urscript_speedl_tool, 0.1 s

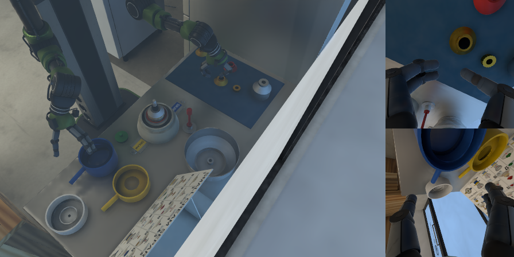R -409 900 473, 23 76 -60, 94 -32 -5, 126, tips 0 -75 146, 12 74 147, -12 74 147. L 108 991 905, 0 100 0, 99 0 -16, 36, tips 0 27 129, 12 -26 131, -12 -26 131. Base. Camera 1844, 1 85 53, 100 -1 0

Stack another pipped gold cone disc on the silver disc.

speedl(in_tool([0.000, 0.000, 0.000, 0.00, 0.00, 0.00]), a=5) # right
rq_move(0) # right
set_thumb([0.000, 0.000, 0.000]) # right
set_index([0.000, 0.000, 0.000]) # right
set_middle([0.000, 0.000, 0.000]) # right
speedl(in_tool([0.083, 0.063, 0.035, 0.00, 0.00, 0.00]), a=5) # left
rq_move(183) # left
set_thumb([0.000, 0.000, 0.000]) # left
set_index([0.000, 0.000, 0.000]) # left
set_middle([0.000, 0.000, 0.000]) # left
set_base([0.000, 0.000, 0.00])
